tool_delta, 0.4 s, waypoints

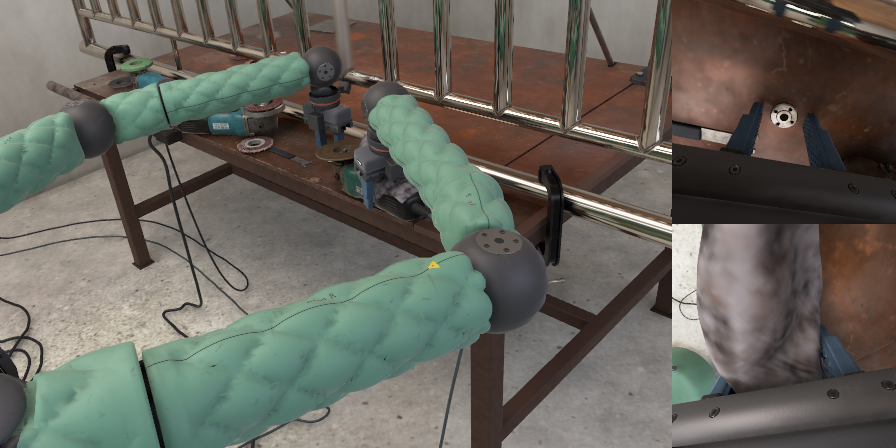R 28 641 1161, -7 97 24, 90 -5 44, 64. L -80 663 1414, 0 100 0, 71 0 -71, 45. Camera 678, -5 51 86, 99 11 0

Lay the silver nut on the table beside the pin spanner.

R502499497501501502490 L500500496
